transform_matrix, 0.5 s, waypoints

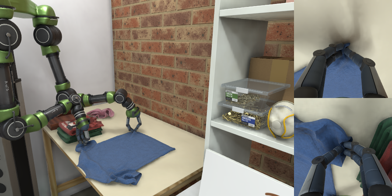R 302 5 18, 0 0 -100, -74 67 0, 1, tips 0 -9 146, 12 10 146, -12 8 147. L 569 180 18, 1 0 -100, 100 10 1, 1, tips 0 11 146, 12 -7 147, -12 -8 147. Base. Camera 653 -1106 587, 0 96 -27, 100 0 0
right matrix: -0.675 -0.738 0.001 0.302 -0.738 0.675 -0.002 0.005 0.001 -0.002 -1.000 0.018; gripper: 0.001; thumb: 0.000 -0.009 0.146; index: 0.012 0.010 0.146; middle: -0.012 0.008 0.147
left matrix: -0.097 0.995 0.008 0.569 0.995 0.097 0.000 0.180 -0.001 0.008 -1.000 0.018; gripper: 0.001; thumb: 0.000 0.011 0.146; index: 0.012 -0.007 0.147; middle: -0.012 -0.008 0.147
base: 0.000 0.000 0.000

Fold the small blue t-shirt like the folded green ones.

right matrix: -0.674 -0.739 0.000 0.302 -0.739 0.674 -0.002 0.004 0.001 -0.002 -1.000 0.016; thumb: 0.000 -0.007 0.145; index: 0.012 0.002 0.147; middle: -0.012 0.002 0.147
left matrix: -0.097 0.995 0.000 0.567 0.995 0.097 0.000 0.180 0.000 0.000 -1.000 0.016; gripper: 0.000; thumb: 0.000 -0.005 0.139; index: 0.012 0.008 0.142; middle: -0.012 0.005 0.142
